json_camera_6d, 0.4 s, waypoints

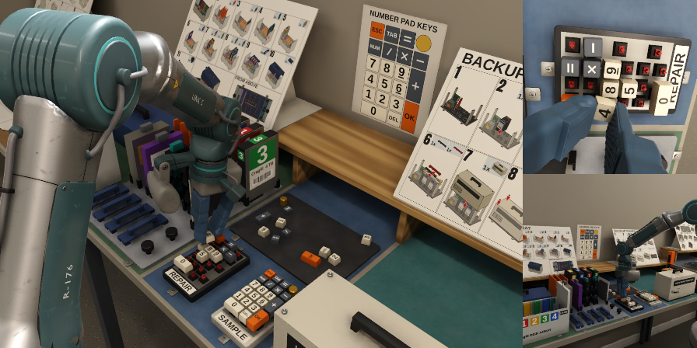R -113 115 959, -13 86 50, -83 18 -52, 14. Base. Camera 699, 0 -82 -57
{"arm": {"position": [-0.113, 0.115, 0.959], "rotation": [0.537, 0.482, -0.693, -0.834, 0.177, -0.523], "gripper": 0.014}, "base": [0.000, 0.000, 0.000]}

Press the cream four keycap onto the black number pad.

{"arm": {"position": [-0.138, 0.130, 0.950], "rotation": [0.696, 0.406, -0.593, -0.708, 0.249, -0.661], "gripper": 0.008}, "base": [0.000, 0.000, 0.000]}
